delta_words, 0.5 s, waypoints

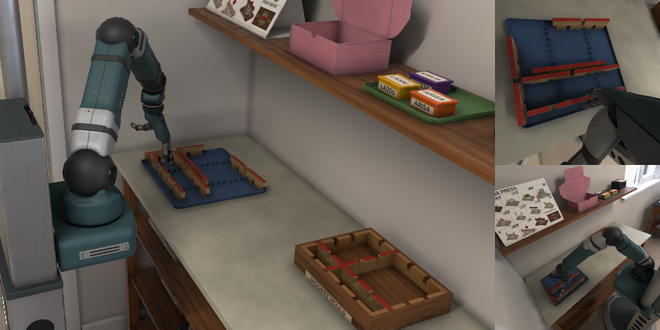R -278 802 1813, -52 80 29, 70 60 -39, 96, tips 15 -36 106, 26 136 105, 4 113 125. Base. Camera 908, 2 42 91, 100 -5 0

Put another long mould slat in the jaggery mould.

R left 4 down 11 near 2t500500500i501510489m500500500 B500500500
